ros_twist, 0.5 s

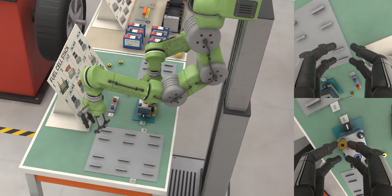R 243 83 94, -1 0 -100, 94 -34 -1, 17, tips 18 -17 146, 18 16 146, -18 12 146, -18 -11 146. L 445 295 107, 2 1 -100, 91 -42 2, 28, tips 18 22 147, 18 -22 147, -18 -22 147, -18 22 146. Base. Camera 117 1385 1296, 8 -73 -67, -99 -16 5

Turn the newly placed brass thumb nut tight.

right_twist: {linear: {x: -0.011, y: 0.008, z: -0.001}, angular: {x: 0.00, y: -0.02, z: -0.80}}
right_gripper: {position: 0.000}
right_thumb: {thumb_x: 0.000, thumb_y: 0.022, thumb_z: -0.010}
right_index: {index_x: 0.000, index_y: -0.028, index_z: -0.015}
right_middle: {middle_x: 0.000, middle_y: -0.028, middle_z: -0.014}
right_ring: {ring_x: 0.000, ring_y: 0.028, ring_z: -0.014}
left_twist: {linear: {x: 0.000, y: 0.000, z: 0.000}, angular: {x: 0.00, y: 0.00, z: 0.00}}
left_gripper: {position: 0.028}
left_thumb: {thumb_x: 0.000, thumb_y: 0.000, thumb_z: 0.000}
left_index: {index_x: 0.000, index_y: 0.000, index_z: 0.000}
left_middle: {middle_x: 0.000, middle_y: 0.000, middle_z: 0.000}
left_ring: {ring_x: 0.000, ring_y: 0.000, ring_z: 0.000}
cmd_vel: {linear: {x: 0.000, y: 0.000}, angular: {z: 0.000}}
